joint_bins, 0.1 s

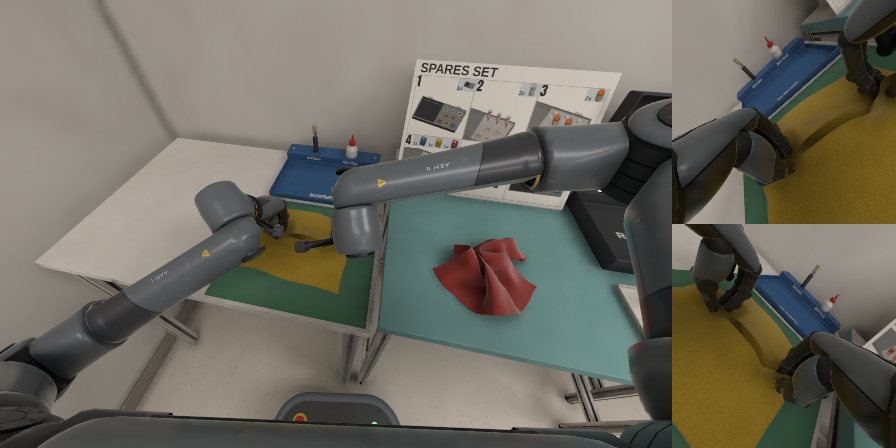R joints 91 48 -92 117 -129 70 -84, 464 5 769, 1 1 -100, 100 7 1, 0, tips 18 43 121, 25 59 124, 6 59 123, -14 43 56. L joints 15 50 -33 131 25 -77 43, 509 161 768, 2 1 -100, -97 22 -2, 6, tips 17 -36 123, 24 -57 124, 6 -58 124, -13 -41 65. Torso joints 506. Base. Head 2 50. Camera 126 3 1257, 64 2 -77, 3 -100 0

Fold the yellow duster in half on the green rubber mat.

128 128 128 128 128 128 128 0 128 128 128 128 128 128 128 128 128 128 128 128 129 128 128 127 129 128 128 102 129 133 127 129 126 128 128 124 128 128 128 128 128 128 128 128 128 128
